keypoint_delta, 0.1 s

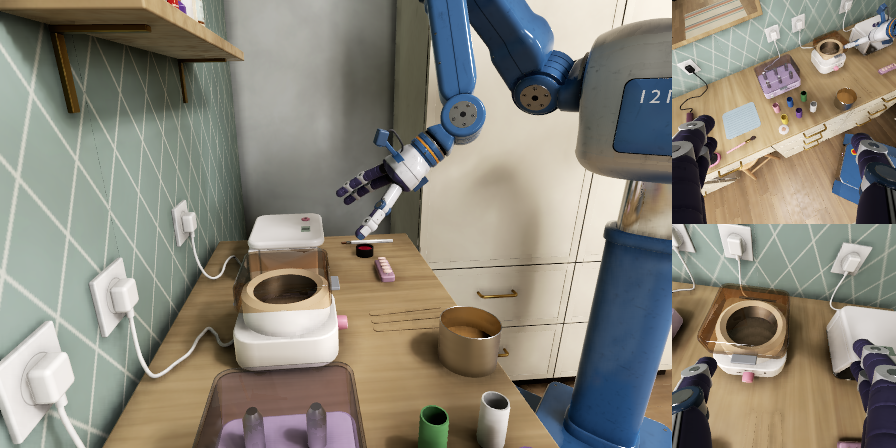R 29 200 661, -76 65 -2, -15 -16 98, 126, tips 0 -75 146, 12 74 147, -12 74 147. L 427 -94 209, -68 72 11, 34 18 92, 126, tips 0 75 145, 12 -74 147, -12 -74 147. Camera 419, -1 32 95, 100 2 0

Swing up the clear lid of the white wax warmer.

R495531502t500500500i500500500m500500500 L500500500499500501500500500
